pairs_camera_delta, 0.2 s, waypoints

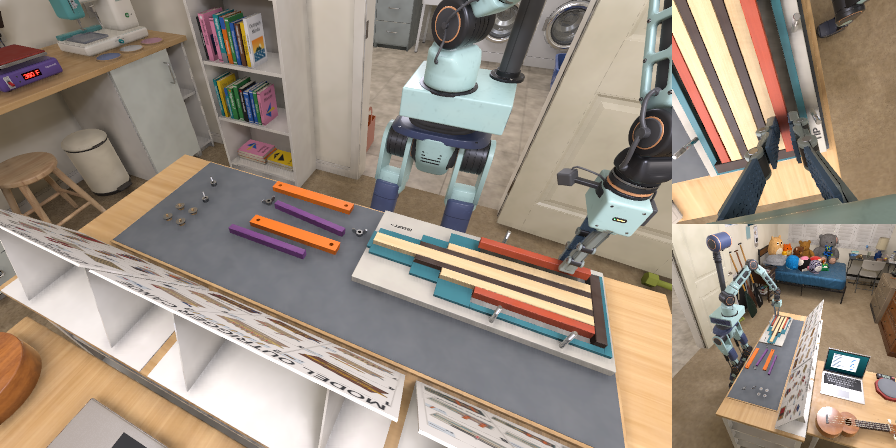R 466 71 656, 0 71 71, 42 -64 64, 15. Base. Camera 610, -1 -71 -71

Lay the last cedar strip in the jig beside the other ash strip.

position x=+5 y=+9 z=+8 rotation rx=-0.3 ry=+0.2 rz=-0.3 grip=-15 | base forward=+0 left=+0 turn_left=+0.0
